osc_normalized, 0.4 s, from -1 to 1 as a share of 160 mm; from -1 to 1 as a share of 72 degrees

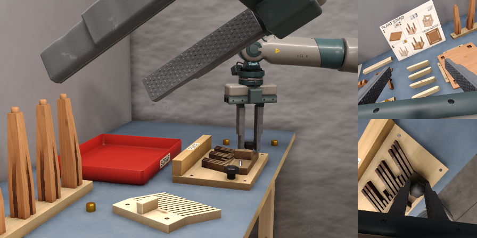R 698 -367 56, 0 0 -100, -74 -68 0, 32. L 437 507 350, 81 20 -55, 8 -97 -24, 128. Base. Camera 185 825 397, 51 -83 -20, -85 -52 0

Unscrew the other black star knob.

[-0.002, 0.001, 0.002, 0.001, 0.000, 0.679, 1.00, 0.000, 0.000, 0.000, 0.000, 0.000, 0.000, -1.00, 0.002, 0.000, 0.001]
